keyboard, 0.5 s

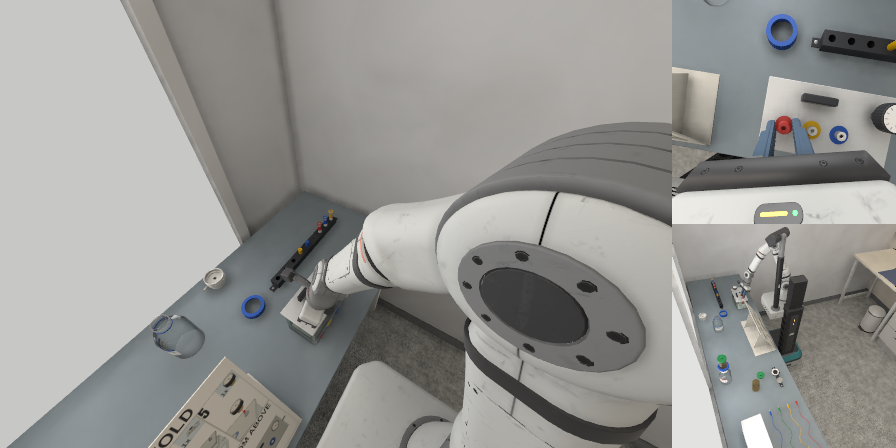R -77 609 253, -31 94 10, 30 -1 95, 23. Base. Head 33 46. Camera 755, 0 72 69, 100 0 0

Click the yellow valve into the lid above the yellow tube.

> a5 r30 w25 e1
